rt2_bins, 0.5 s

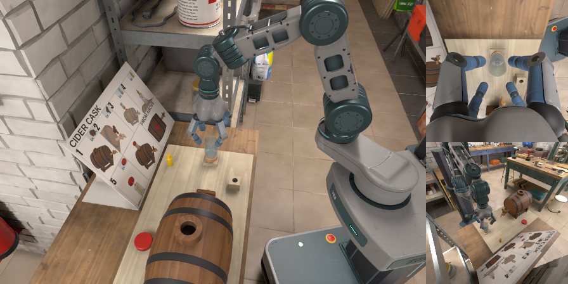R 480 -287 143, 0 1 -100, -41 91 0, 68, tips 0 -44 157, 44 0 157, 0 43 157, -43 0 157. Base. Camera 598 399 812, -13 -69 -71, -98 19 -1

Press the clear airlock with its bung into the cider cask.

0 127 127 119 128 128 128 152 128 130 128 126 128 127 128 126 128 130 128 128 128 128 128
